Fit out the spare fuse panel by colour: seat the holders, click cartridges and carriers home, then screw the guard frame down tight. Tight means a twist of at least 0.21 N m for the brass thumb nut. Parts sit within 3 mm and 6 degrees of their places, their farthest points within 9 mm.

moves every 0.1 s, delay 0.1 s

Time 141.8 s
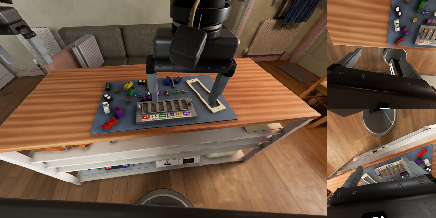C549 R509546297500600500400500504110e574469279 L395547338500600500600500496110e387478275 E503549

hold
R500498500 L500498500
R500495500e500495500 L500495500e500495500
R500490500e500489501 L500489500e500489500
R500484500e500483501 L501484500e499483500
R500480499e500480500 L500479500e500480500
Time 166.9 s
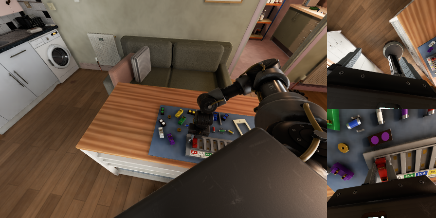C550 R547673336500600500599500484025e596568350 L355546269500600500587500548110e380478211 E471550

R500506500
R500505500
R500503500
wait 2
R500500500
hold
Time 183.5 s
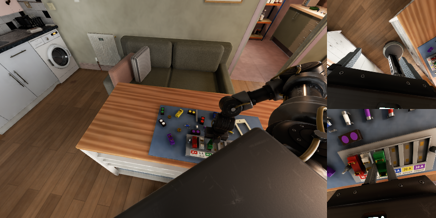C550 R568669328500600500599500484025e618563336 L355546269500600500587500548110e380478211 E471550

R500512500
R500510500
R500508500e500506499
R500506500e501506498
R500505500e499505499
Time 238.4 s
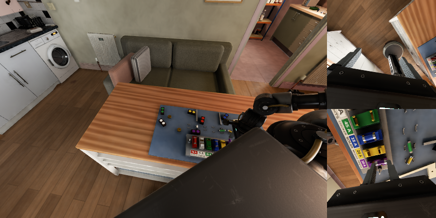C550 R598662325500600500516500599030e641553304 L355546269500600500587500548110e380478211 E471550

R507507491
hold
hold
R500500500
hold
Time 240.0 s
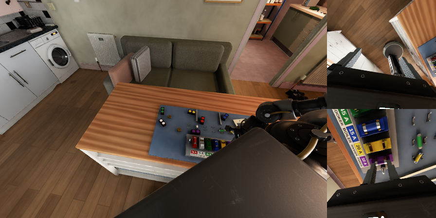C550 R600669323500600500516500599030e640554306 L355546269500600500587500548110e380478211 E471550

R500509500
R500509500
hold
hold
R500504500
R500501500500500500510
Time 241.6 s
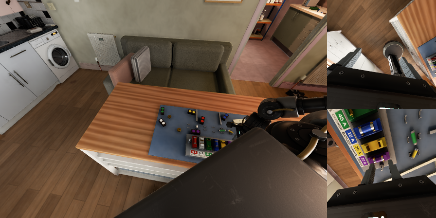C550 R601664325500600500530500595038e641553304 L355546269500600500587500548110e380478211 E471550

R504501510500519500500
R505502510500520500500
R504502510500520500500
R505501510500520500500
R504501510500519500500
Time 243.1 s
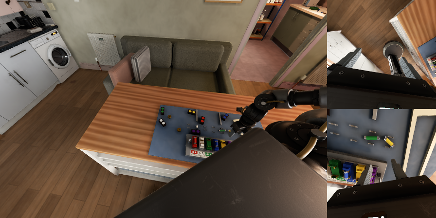C550 R608667340500600500597501525054e639554309 L355546269500600500587500548110e380478211 E471550

R505502510500519500500
R504502510500520500500
R504502510500519499500
R504502510500519499500
R504501510500519500500
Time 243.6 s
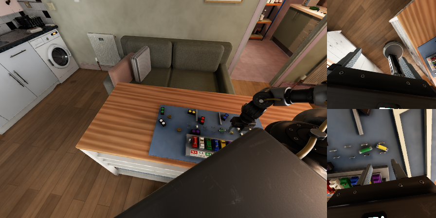C550 R610668346500600500599500487054e637555312 L355546269500600500587500548110e380478211 E471550

R504502510501520500500
R504503509501520500500
R504503509500519500500
R504503509500519500500
R504504510500519500500
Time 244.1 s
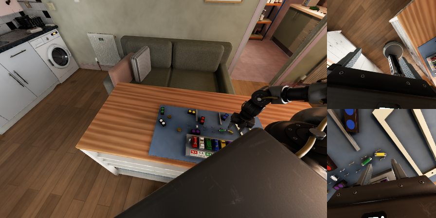C550 R612669351500600500590500457054e636555314 L355546269500600500587500548110e380478211 E471550

R504505509500517500500
R503506507500510500500
R503507505
R502505503
R501502501500500500500
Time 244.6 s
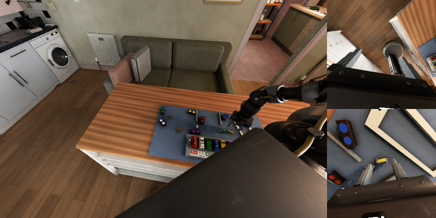C550 R614672354500600500580500440054e634557317 L355546269500600500587500548110e380478211 E471550

hold
hold
R500506500
R500513500
R500517500
R500516500
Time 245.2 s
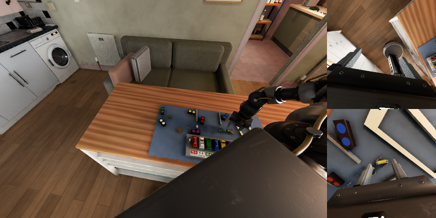C550 R614675355500600500580500440054e633558319 L355546269500600500587500548110e380478211 E471550

R500512500
R501508500
hold
R500501499
hold
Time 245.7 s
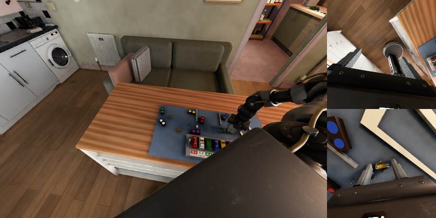C550 R614680355500600500580500440054e630560322 L355546269500600500587500548110e380478211 E471550

R500500500500500500460
R500500500500500500460
R500500500500500500460
R500499500500500500461
hold
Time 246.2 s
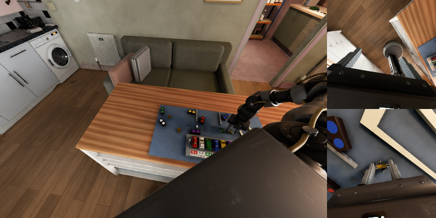C550 R614681354500600500580500440038e630560322 L355546269500600500587500548110e380478211 E471550

hold
hold
hold
R499491499
R499481499
R497473496
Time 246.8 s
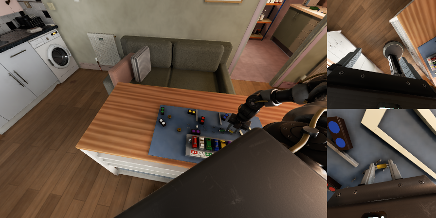C550 R614678354500600500580500440038e631560321 L355546269500600500587500548110e380478211 E471550

R495471493500502500500
R493475490500509500500
R491481489499515500500
R488487487499518500500
R487491485500519500500
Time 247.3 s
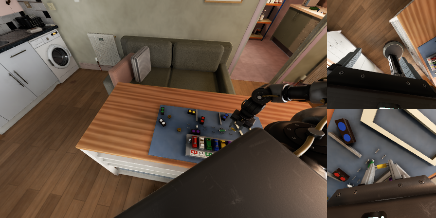C550 R611666350500600500571500429038e636555314 L355546269500600500587500548110e380478211 E471550

R486494483500519500500
R486496482500519500500e503500493
R486497482500519500500e502501494
R486497483500519500500e501502495
R486497483499519500500
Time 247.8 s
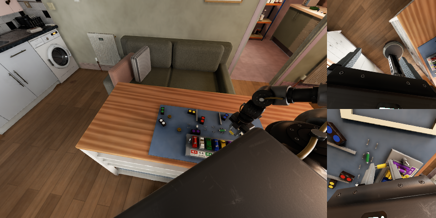C550 R603663342500600501543500410038e638554310 L355545269500600500587500548110e381478211 E471550

R486498483499519501500
R486498482500519501500
R486498482500519500500
R486498482500519500500
R486498482499519500500
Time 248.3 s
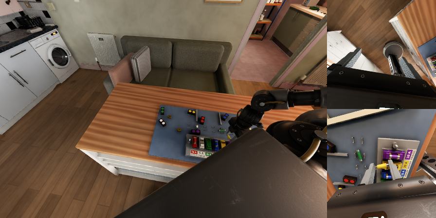C550 R596662333500600500510500401038e639554309 L355546269500600500587500548110e380478211 E471550

R486500483499518500500
R486502484500516500500
R489505488500511500500
R494506493
R498504497
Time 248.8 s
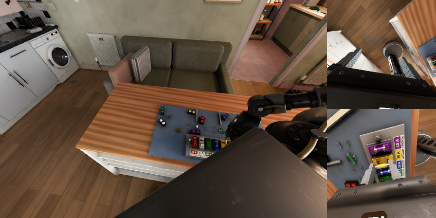C550 R590663325500600500484500401038e637555313 L355546269500600500587500548110e380478211 E471550

hold
R500500499
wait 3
R501505500
R501509500
R501510500
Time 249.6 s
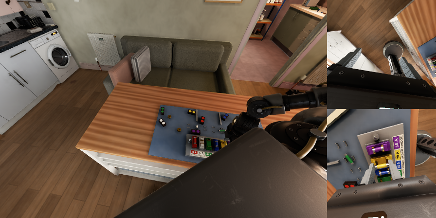C550 R590664324500600500484500401038e637555313 L355546269500600500587500548110e380478211 E471550

R500508500
R500507500
R500506500
R500506500
R500507500
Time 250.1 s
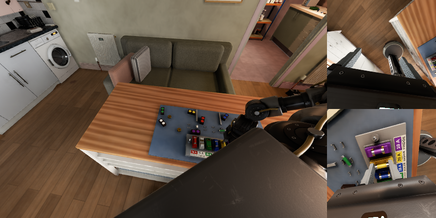C550 R590669324500600500484500401038e635557315 L355546269500600500587500548110e380478211 E471550

R500508500
R500508500
hold
hold
R500503500
R500501500500500500510
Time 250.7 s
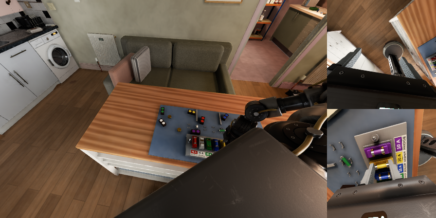C550 R590670325500600500484500401038e635557316 L355546269500600500587500548110e381478211 E471550

R500501500500500500507
hold
hold
R500499500
R500493501
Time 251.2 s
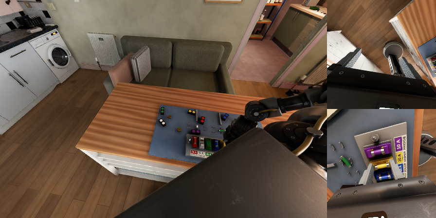C550 R590670324500600500484500401045e635557316 L355546269500600500587500548110e380478211 E471550

R501486502500499500500
R501486504500495500500
R502489507500489500516
R502494509500485500500
R503498511500482500500
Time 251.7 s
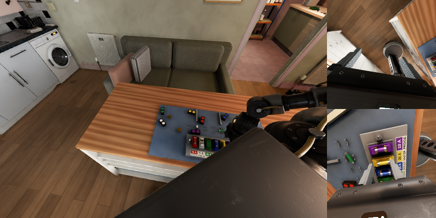C550 R591664326500600500494500400046e637555313 L355546269500600500587500548110e380478211 E471550

R503501512500481500500
R503501511500481500500
R503501511500481500500
R504501510500481500500
R503501510500481500500
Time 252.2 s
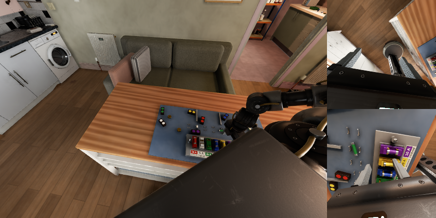C550 R592664332500600500528500404061e636555314 L355546269500600500587500548110e380478211 E471550

R503501511500481500500
R503501511500481500500
R504501511500482500500
R503501511500482500500
R503500511501481500500
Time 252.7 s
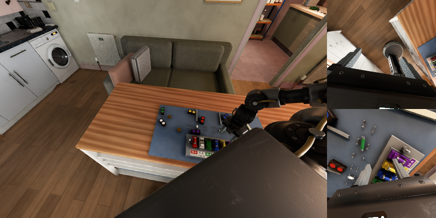C550 R594665338500600500558500418061e635556315 L355546269500600500587500548110e380478211 E471550

R503500511501481500500
R503501510500482500500
R503501510500481500500
R503501511500481500500
R503501511500481500500
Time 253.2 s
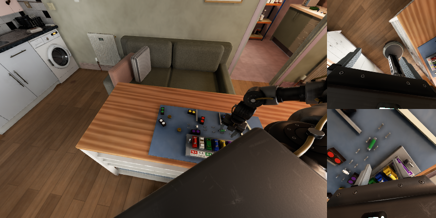C550 R595665343500600500582500443061e634556317 L355546269500600500587500548110e380478211 E471550

R503501511500482500500
R504501511500482500500
R503502511500481500500
R503502510501481500500
R503503510501481500500
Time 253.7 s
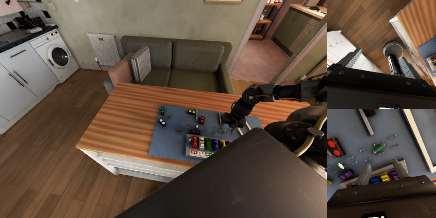C550 R597666348500600499595500469061e633556319 L355546269500600500587500548110e380478211 E471550

R503503510500481499500
R503505510500482500500
R503508510500486500500
R503511509500491500500
R502511507500495500500
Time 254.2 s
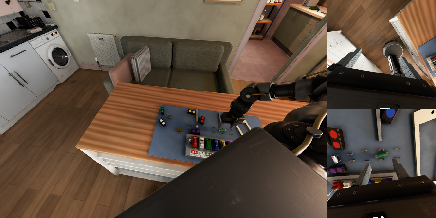C550 R598669354500600500600500502061e630558322 L355546269500600500587500548110e380478211 E471550

R501510504
R500506502
R500502500
hold
hold
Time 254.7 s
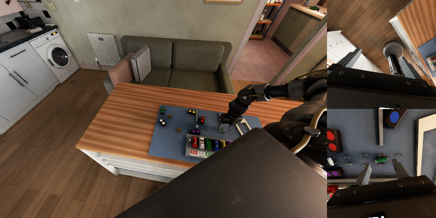C550 R599672356500600500600500505061e629560324 L355546269500600500587500548110e380478211 E471550

hold
R500507499
R500513499
R500517500
R500516500501501500500
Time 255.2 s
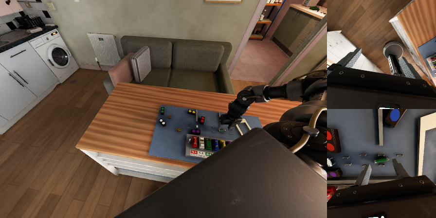C550 R599675355500600500600500505061e628561325 L355546269500600500587500548110e380478211 E471550

R500512500
R500507500
R500503500500500500500
hold
hold
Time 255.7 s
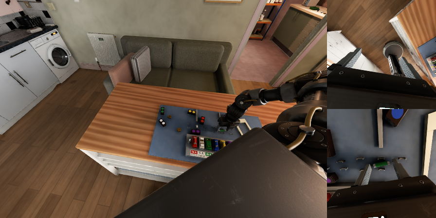C550 R599680356500600500600500504061e626563327 L355546269500600500587500548110e380478211 E471550

R500500500500500500460
R500500500500500500460
R500500500500500500460
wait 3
R500500499500500500460
R500500499500500500490
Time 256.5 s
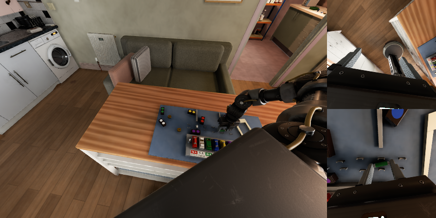C550 R599680356500600500600500504046e626563327 L355546269500600500587500548110e380478211 E471550

R500500500500500500490
R500500500500500500490
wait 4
R500490500
R499480499
R497473497
R494472494500498500500
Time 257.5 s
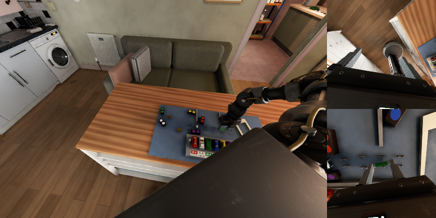C550 R598674355500600500600500504046e629560324 L355546269500600500587500548110e380478211 E471550

R491476493500492500500
R490483492499485500500
R489489491499481500500
R488491489500480500500
R486493488500481500500
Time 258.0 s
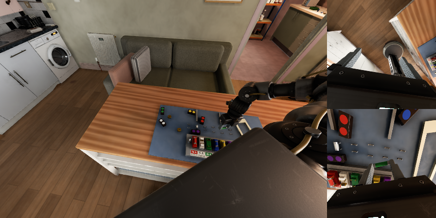C550 R593665350500600500596500529046e631557321 L355546269500600500587500548110e380478211 E471550

R485495487500481500500
R485497487500481500500
R485498487500481500500
R486498488500481500500
R486498488499481500500
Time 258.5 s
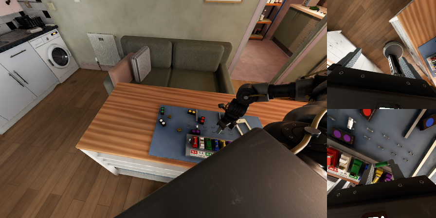C550 R586663344500600501581500559046e631558322 L355546269500600500587500548110e380478211 E471550

R485498487499482500500
R485498487500481500500
R485498487500481500500
R485498487500481500500
R485498487500481500500
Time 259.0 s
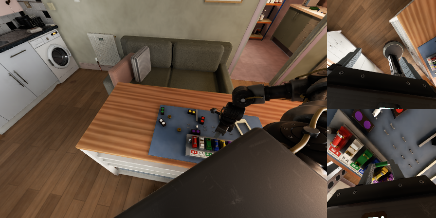C550 R578662337500600500557500583046e628560325 L355546269500600500587500548110e380478211 E471550

R485498487500481500500
R486498488500482500500
R485499487500481500500e491503511
R485500487500481500500e489502513
R486502488500483500500
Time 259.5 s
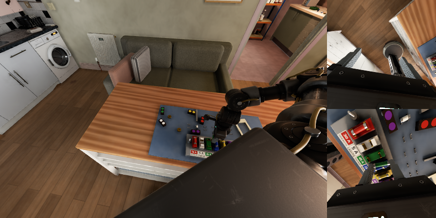C550 R571662331500600501525499597046e624562330 L355546269500600500587500548110e380478211 E471550

R490505491499490500500
R494506494499496500500
R497504497
hold
hold
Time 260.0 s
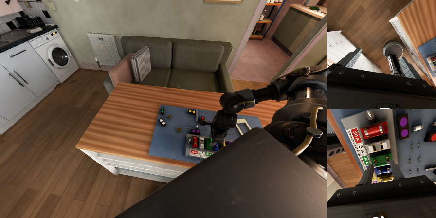C550 R567664328500600500516500599046e620564333 L355546269500600500587500548110e380478211 E471550

R500500500
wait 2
R500505500
R500509499501500500500
R500510499
R500508500
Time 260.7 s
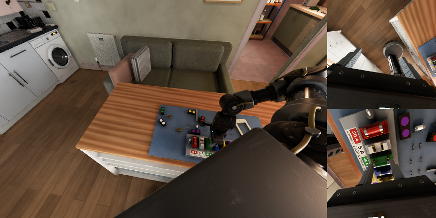C550 R567667328500600501516499599046e620565333 L355546269500600500587500548110e380478211 E471550

R500507500
R500506500
R500506500
R500508500
R500509500
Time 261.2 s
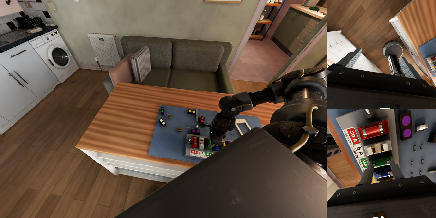C550 R568669328500600501516499599046e620566334 L355546269500600500587500548110e380478211 E471550

R500509500
hold
hold
hold
R500504500
R500502500500500500510
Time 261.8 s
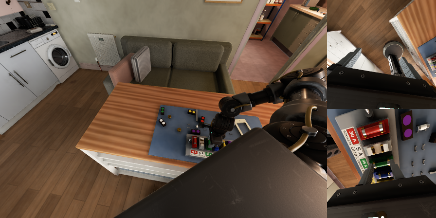C550 R568670328500600500516500599046e620566334 L355546269500600500587500548110e380478211 E471550

R500501500500500500507
hold
hold
R500499499
R500491500
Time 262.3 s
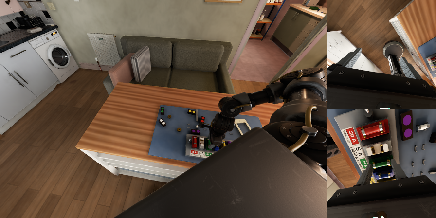C550 R567670328500600500516500599053e619566334 L355546269500600500587500548110e380478211 E471550

R498484505
R493486519
R489494534500500500480
R485501544
R483505548500501500500
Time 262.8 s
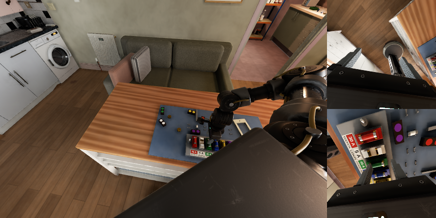C550 R564665338500600501516499599052e616565337 L355546269500600500587500548110e380478211 E471550

R484506548
R486506544e476501518
R488507536e479502515
R490509527
R494509516
